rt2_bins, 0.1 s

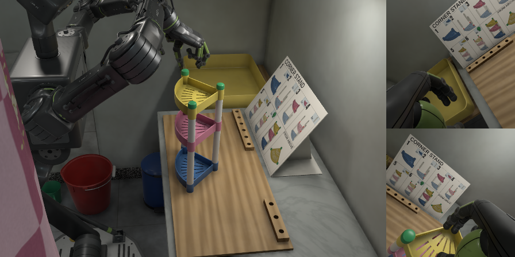R 431 13 409, 1 0 -100, 100 0 1, 38, tips 15 20 124, 25 72 127, 7 73 125, -10 42 64, -21 39 59. L 390 349 293, 1 0 -100, -100 0 -1, 35, tips 15 -22 124, 23 -71 125, 7 -71 125, -10 -40 66, -21 -39 60. Base. Camera 300 -1072 957, 11 80 -59, 99 -12 2

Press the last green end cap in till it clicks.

0 132 111 131 128 128 128 122 128 128 128 128 128 128 128 128 128 128 128 128 128 128 128 128 128 128 128 128 128 162 128 128 128 128 128 128 128 128 128 128 128 128 128 128 128 128 128 128
